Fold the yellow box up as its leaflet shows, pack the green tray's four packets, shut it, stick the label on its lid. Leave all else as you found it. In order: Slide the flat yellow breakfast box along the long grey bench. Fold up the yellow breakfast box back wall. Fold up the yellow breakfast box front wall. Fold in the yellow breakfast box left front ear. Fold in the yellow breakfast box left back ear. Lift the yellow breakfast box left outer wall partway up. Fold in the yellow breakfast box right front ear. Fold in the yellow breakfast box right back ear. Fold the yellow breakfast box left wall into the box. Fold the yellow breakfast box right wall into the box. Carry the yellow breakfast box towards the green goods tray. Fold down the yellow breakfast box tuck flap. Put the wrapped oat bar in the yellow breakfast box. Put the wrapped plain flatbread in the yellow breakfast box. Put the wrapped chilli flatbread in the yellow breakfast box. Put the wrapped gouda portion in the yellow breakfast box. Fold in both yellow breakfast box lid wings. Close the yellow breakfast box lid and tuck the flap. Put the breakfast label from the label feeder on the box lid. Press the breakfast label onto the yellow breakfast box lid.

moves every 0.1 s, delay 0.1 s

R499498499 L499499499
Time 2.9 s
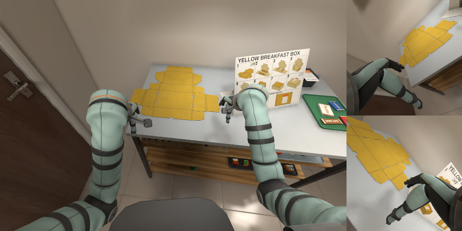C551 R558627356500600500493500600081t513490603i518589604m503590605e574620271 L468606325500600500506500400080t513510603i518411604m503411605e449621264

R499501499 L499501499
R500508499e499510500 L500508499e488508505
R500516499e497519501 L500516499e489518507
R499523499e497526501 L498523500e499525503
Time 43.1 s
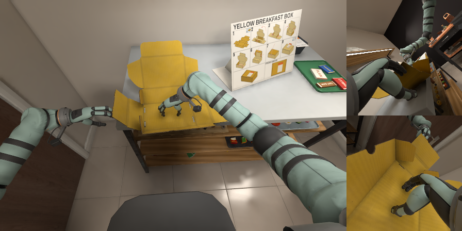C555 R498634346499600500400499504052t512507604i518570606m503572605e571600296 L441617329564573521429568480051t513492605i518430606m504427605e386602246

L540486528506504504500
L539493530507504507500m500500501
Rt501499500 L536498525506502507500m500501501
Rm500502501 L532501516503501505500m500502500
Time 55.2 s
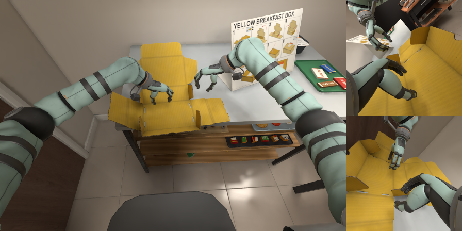C555 R532609362490599489408495540027t514521603i517559605m504562605e593582298 L489619352502600501405502468051t512492605i518429605m503427606e413578295

R478495504510474497500t500499500i500501500m500499500 L511492453507489487500
R479501504510475496500t501509498i500494499m500496499 L513501448507488485500
R481507503510476496500t500492502i500505501m500501501 L514504447508488485500e489546460
R486512502508482497500 L515504447506490484500
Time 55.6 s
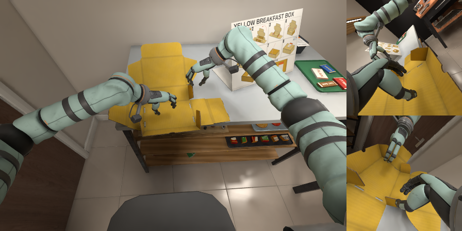C555 R524607365497600501400497503022t513524603i518557605m504560605e583579304 L495614333518597514414523455050t512492604i518429605m503429605e401585284

R493516501504491499500i500505501 L515504448503495483500
R498514500 L518511455502497484500
L523521466504494486500
L526531480504493491500
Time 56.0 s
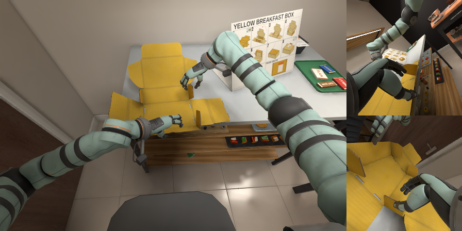C555 R520614366499600508401500485030t513518605i518560605m504560605e577580306 L502617312539589523427545448050t512492604i518429605m503429605e402607264

R501499499 L528538496504494498500
L525534508503494501500
L518524514503494503500
L511512512503495503500
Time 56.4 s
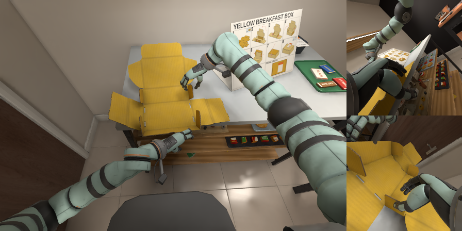C555 R520614367499600508401500485030t513518605i518561605m504560605e576580306 L513631310543585532436553444050t512492604i518429605m503429605e416621249

L504503505
hold
L499499499
hold
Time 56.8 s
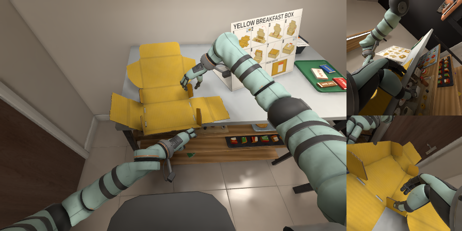C555 R520614366499600508401500485030t513518605i518561605m504560605e576580306 L516634313539585536437553443050t512492604i518429605m503429605e421623248

hold
hold
R500498498 L500498500
hold
hold
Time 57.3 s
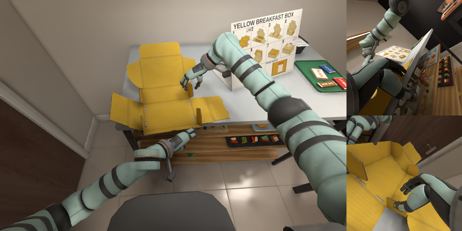C555 R520614366499600508401500485030t513518605i518561605m504560605e576580306 L516634313539585536437553443050t512492604i518429605m503429605e422623248

L500499499
hold
R500500499
R499508502499499500500
R499517505499498500500
R499521507499498499500
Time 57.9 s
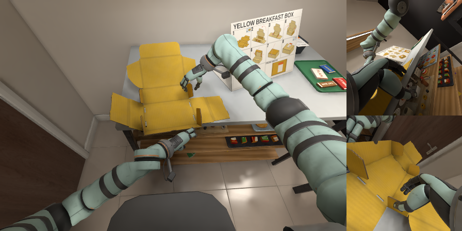C555 R520617367498600507401500484030t513518605i518561605m504560605e575581306 L516634313539585536437553443050t512492604i518429605m503429605e422623248

R499520506499498499500
R500511503
hold
R500499498500500500500
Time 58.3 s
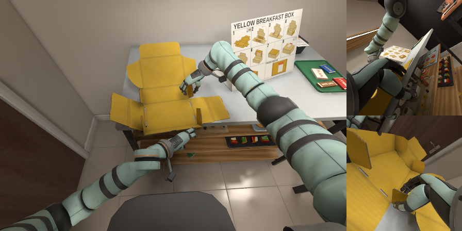C555 R520624370499600505402500482030t513518605i518561605m504560605e570581307 L516635313539585536437553443050t512492604i518429605m503429605e422623248

hold
R500498499
hold
Rt500504500i500497500m500497500
Rt500507500i500495500m500495500
